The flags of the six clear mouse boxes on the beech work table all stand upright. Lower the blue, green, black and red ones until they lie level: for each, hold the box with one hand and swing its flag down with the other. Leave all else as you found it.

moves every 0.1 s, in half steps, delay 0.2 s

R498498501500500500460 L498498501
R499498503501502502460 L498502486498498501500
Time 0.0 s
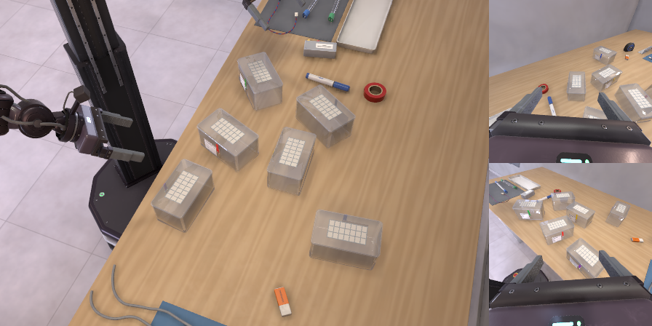C554 R433705413576561522537487408110e312658427 L519695503558547434421513441110e509598567

R502498504500504504460 L500508463495496504500
R506496504499504507500 L502516436495494509500
R511494506499506509460 L504520414494492511500
R512494508498510512460 L506522403493492514500
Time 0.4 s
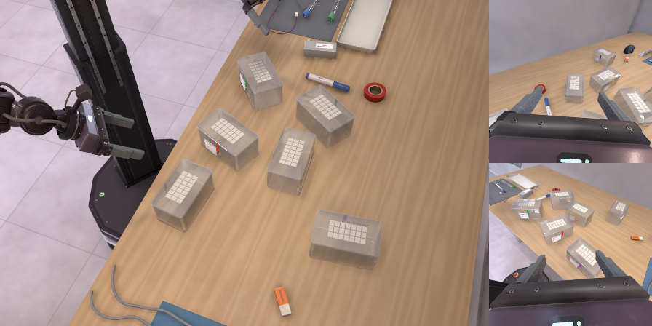C554 R433705413575563521536488407090e312658426 L520696498558547434422510439110e510600567

R512494508498510512460 L506520398491490515500
R514494507500510511460 L503518397493490514500
R515494509500512511460 L503518397495490515500
R515492509499512509500 L503514397496488517500
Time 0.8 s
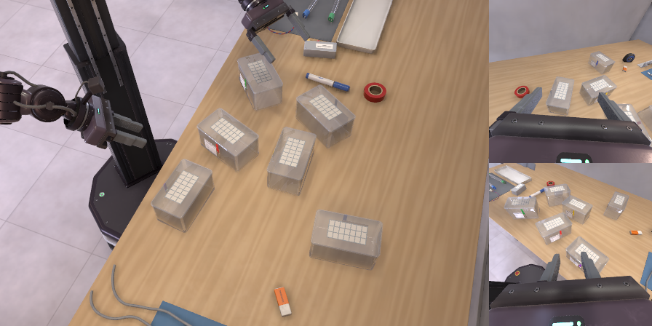C554 R437704415570569516531490405033e315660425 L522701476558549435426498433110e511612565

R515494511499512509500 L503512397496488517500
R516494508501514508500 L503512397496488517500
R519492510502514506500 L505510396498488516500
R520494511502514504500 L503506397500488517500
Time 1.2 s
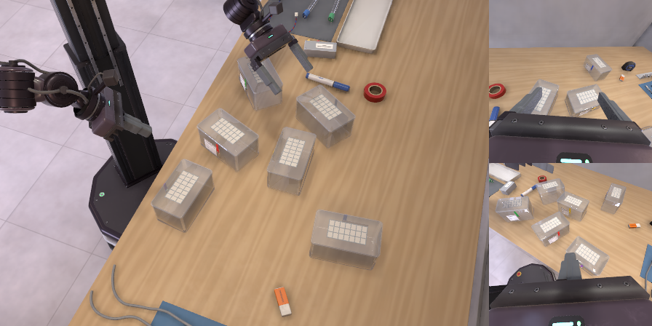C554 R441703416566574509522492403000e321662424 L523705452557554438433488427110e512626558

R521492513503514501500 L503504397501486519500
R521492513504514498500 L503504397503486518500
R522494512506514498500 L502502400503486518500
R522496512507514497500 L502500400505484517500
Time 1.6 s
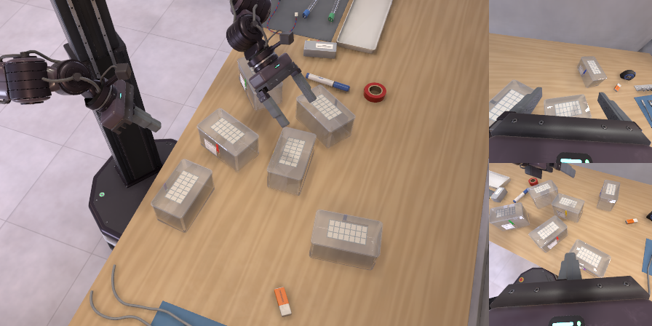C554 R446701419565576504512495401000e326665424 L525707429556561445444479420110e512640545

R520496511507514495500 L504498399507484517500
R520498511506512493500 L503496397507484517500
R520496511507510491500 L502494398507484517500
R518496512507510491500e505514522 L501490402509482516500
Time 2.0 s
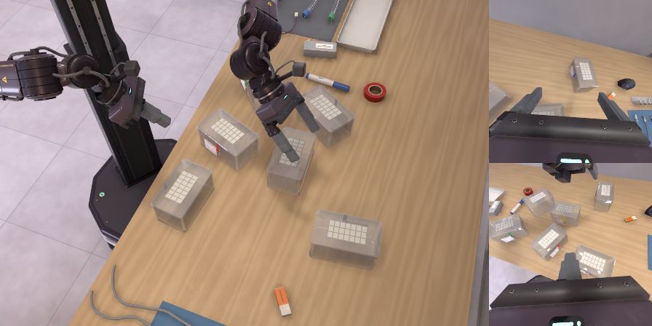C554 R450701421567574501502499400000e330668426 L527708409554569453455476414110e506655523

R515498511507508491500e503514523 L502488409508482514500
R513498510505506491500 L500488426507486512500
R509496507503504492500 L501490450507490508500
R505496507502504495500 L501492471504494505500
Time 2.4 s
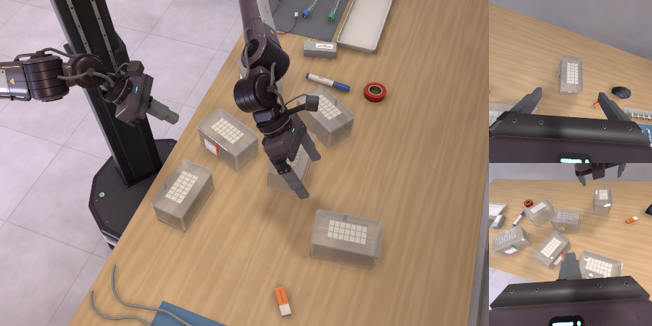C554 R455701423572569500494505400000e331671430 L528706384550579466472477407110e495657495

L500494489
L500496500
hold
L501498502
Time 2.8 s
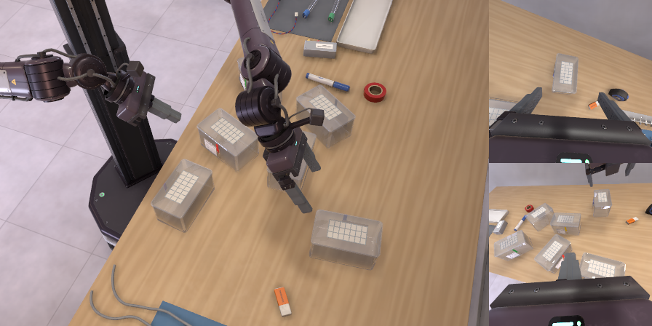C554 R456700423574567499492507401000e330672432 L528705378549582470476479405110e491653484

hold
hold
hold
hold
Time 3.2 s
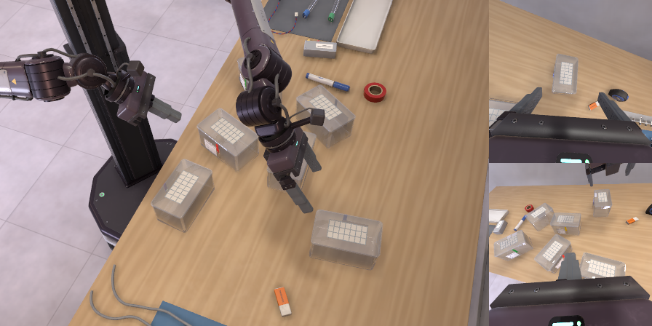C554 R456700424574567499492507401000e330672432 L528705378549582470476479405110e491652484

R498498505 L499496507
hold
R499498503
hold
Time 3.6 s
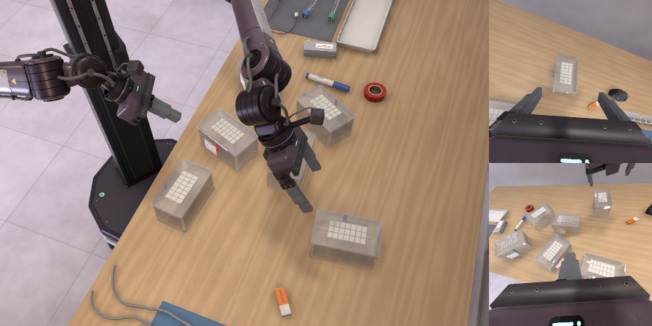C554 R456700424574567499492507401000e330672432 L528705378549582470476479405110e491653484

hold
hold
R499508503e505510496 L497506503e497504493
R499522503e505524496 L497520503e497520493
R498538501e504538498 L499536503e497532493
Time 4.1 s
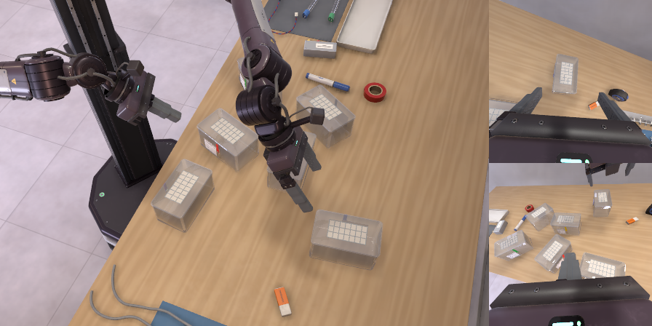C554 R456700424574567499492507401000e330672432 L528705379549582470476479405110e491653484

R498548501e503542501 L499548503e497536493
R499550503e503542501 L499548503e497536493
R499542503e504540498 L499540503e497536493
R499538503e506540498 L499536503e497536493
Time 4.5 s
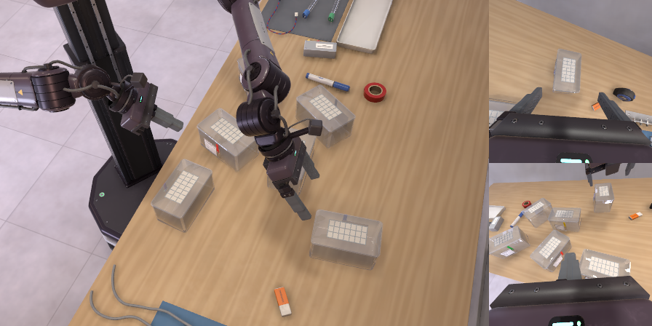C554 R456708424574567499492507401000e330679432 L528713379549582470476479405110e491659484

R499536503e506540498 L497536503e497536493
R499536503e506540498 L497536503e497536493
R498536501e505540496 L499536503e497536493
R498528501e509540494 L499528503e500536494
